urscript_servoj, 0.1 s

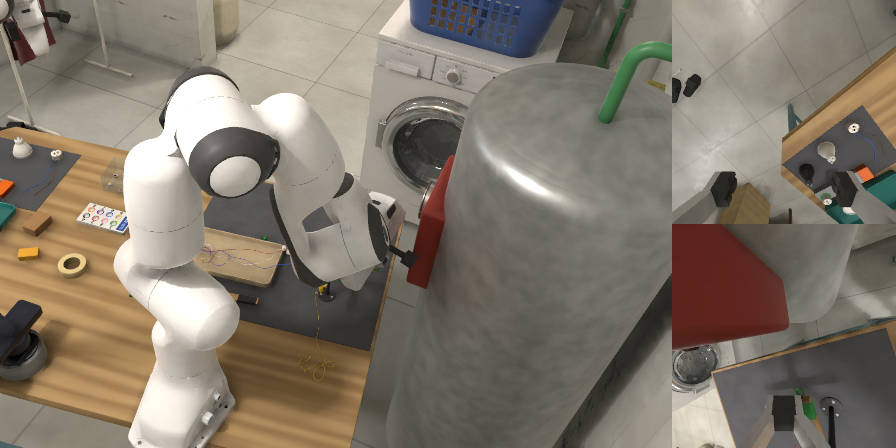R joints -23 1 -27 153 -78 -1 -45, 408 -644 160, 28 -34 -90, -90 24 -37, 0. L joints -64 66 84 97 -67 78 -189, 722 419 227, 6 -2 -100, -62 -79 -2, 80. Camera -525 -775 1218, 68 17 -72, 32 -95 7
servoj([-0.4085, 0.0252, -0.4707, 2.6629, -1.3566, -0.0119, -0.7808]) # right
rq_move(255) # right
servoj([-1.1238, 1.1573, 1.4644, 1.6860, -1.1773, 1.3664, -3.2939]) # left
rq_move(0) # left

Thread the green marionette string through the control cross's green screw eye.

sync()
